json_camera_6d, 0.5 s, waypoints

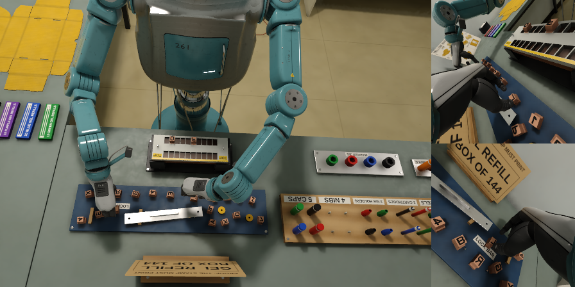R -310 189 957, -10 46 88, 15 89 -44, 14, tips 15 26 124, 15 68 126, 6 44 74. L -66 161 998, -10 45 89, 97 23 -1, 14, tips 15 -27 124, 15 -68 125, 6 -43 74. Base. Camera 1017, 10 -45 -89
{"right": {"position": [-0.310, 0.189, 0.957], "rotation": [0.984, -0.085, 0.158, 0.147, 0.886, -0.440], "gripper": 0.014, "thumb": [0.015, 0.026, 0.124], "index": [0.015, 0.068, 0.126], "middle": [0.006, 0.044, 0.074]}, "left": {"position": [-0.066, 0.161, 0.998], "rotation": [0.205, -0.861, 0.465, 0.974, 0.228, -0.007], "gripper": 0.014, "thumb": [0.015, -0.027, 0.124], "index": [0.015, -0.068, 0.125], "middle": [0.006, -0.043, 0.074]}, "base": [0.000, 0.000, 0.000]}

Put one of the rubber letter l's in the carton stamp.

{"right": {"position": [-0.309, 0.189, 0.957], "rotation": [0.984, -0.085, 0.158, 0.147, 0.886, -0.440], "gripper": 0.015, "thumb": [0.015, 0.026, 0.124], "index": [0.015, 0.068, 0.126], "middle": [0.006, 0.044, 0.074]}, "left": {"position": [-0.070, 0.173, 1.023], "rotation": [0.205, -0.861, 0.465, 0.974, 0.228, -0.007], "gripper": 0.007, "thumb": [0.015, -0.032, 0.124], "index": [0.014, -0.064, 0.125], "middle": [0.007, -0.044, 0.075]}, "base": [0.000, 0.000, 0.000]}
